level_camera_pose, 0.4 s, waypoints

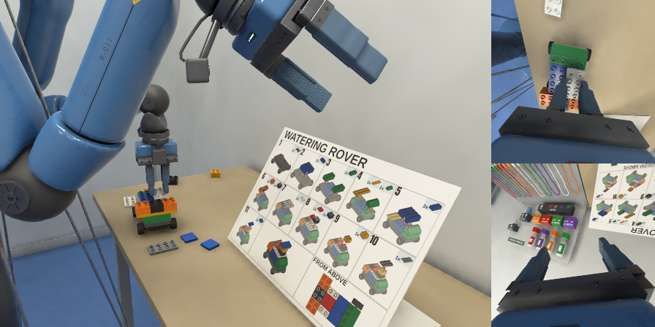R 106 38 399, 81 58 -3, -27 44 86, 94. L -211 356 839, 1 100 -1, 92 -1 40, 25. Base. Camera 449, 1 32 95, 100 -3 0
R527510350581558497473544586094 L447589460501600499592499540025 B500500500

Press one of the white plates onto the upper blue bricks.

L447593460500600500592500539000
